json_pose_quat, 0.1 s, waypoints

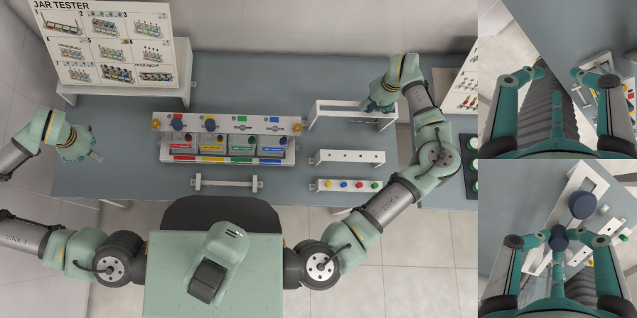R 550 -478 204, -1 0 -100, -100 0 1, 28, tips 0 -20 146, 20 12 146, -19 11 146. L 330 392 300, 0 -1 -100, 100 -2 0, 47, tips 0 31 147, 27 -16 147, -27 -16 147. Base. Camera 80 -44 1283, 24 0 -97, 3 -100 0
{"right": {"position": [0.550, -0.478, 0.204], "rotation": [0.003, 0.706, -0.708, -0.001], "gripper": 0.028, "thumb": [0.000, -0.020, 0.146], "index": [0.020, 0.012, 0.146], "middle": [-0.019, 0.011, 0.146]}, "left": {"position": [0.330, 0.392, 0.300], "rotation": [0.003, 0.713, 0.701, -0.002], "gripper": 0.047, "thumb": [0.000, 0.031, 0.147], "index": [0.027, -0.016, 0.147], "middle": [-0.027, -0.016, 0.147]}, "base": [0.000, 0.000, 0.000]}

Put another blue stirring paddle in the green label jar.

{"right": {"position": [0.550, -0.478, 0.258], "rotation": [0.001, 0.709, -0.706, -0.007], "gripper": 0.014, "thumb": [0.000, -0.009, 0.141], "index": [0.006, 0.004, 0.139], "middle": [-0.005, 0.003, 0.139]}, "left": {"rotation": [0.003, 0.713, 0.701, 0.000], "thumb": [0.000, 0.031, 0.146], "middle": [-0.026, -0.016, 0.146]}}
